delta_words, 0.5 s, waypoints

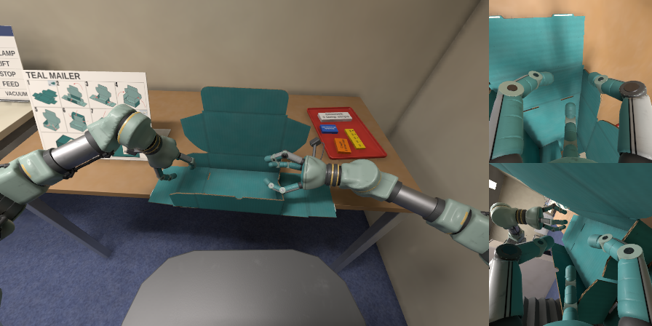R 76 436 383, -93 19 30, 18 98 -7, 56, tips 0 -35 146, 32 18 147, -31 18 147. L -207 479 431, 18 92 35, -41 -25 88, 56, tips 0 36 147, 31 -18 147, -31 -18 147. Base. Head -1 47. Camera 1340, 0 73 68, 100 0 0

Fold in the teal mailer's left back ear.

R left 1 down 9 near 2 tipaway 1 tipleft 1 open 10t500500500i502507500m498512499 L right 56 down 11 away 27 tipaway 1 ccw 6 tipright 1 open 1t500500500i500500500m500500500 B500500500
